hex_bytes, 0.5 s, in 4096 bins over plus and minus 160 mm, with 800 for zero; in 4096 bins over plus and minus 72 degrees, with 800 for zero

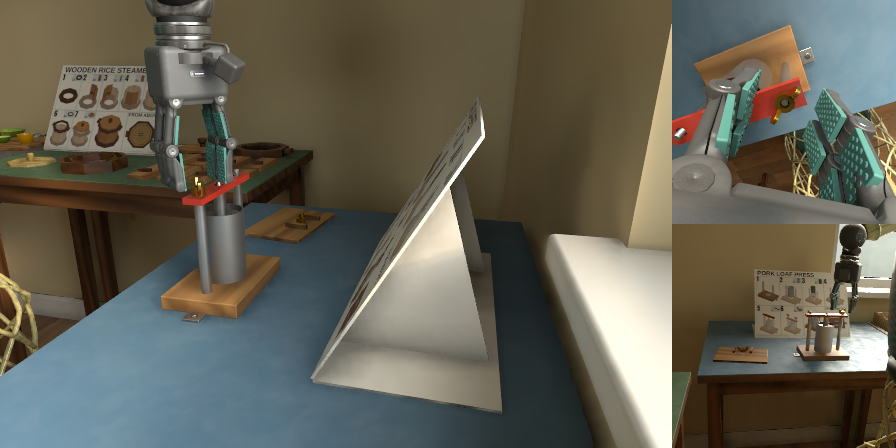R -175 140 629, 1 100 1, -77 1 -64, 50. Base. Camera 329, 0 32 95, 100 0 0

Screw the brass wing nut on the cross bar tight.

7FD8017FD7FA7FE1D38D6800800800
